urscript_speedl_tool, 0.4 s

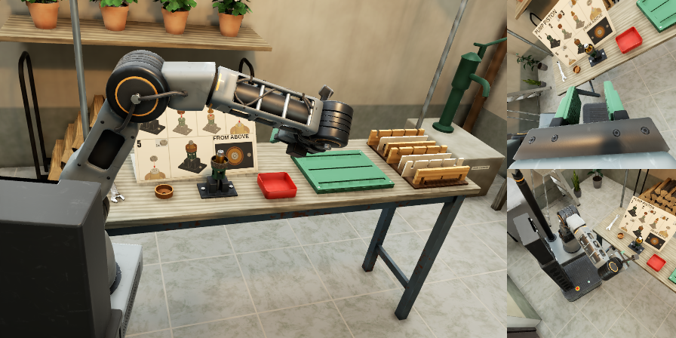R 124 413 820, -30 58 76, 93 35 11, 40. Base. Camera 778, 7 52 85, 99 -12 0

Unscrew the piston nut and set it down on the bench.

speedl(in_tool([0.026, 0.019, 0.291, 0.04, -0.91, 0.02]), a=5)
rq_move(147)
set_base([0.000, 0.000, 0.000])
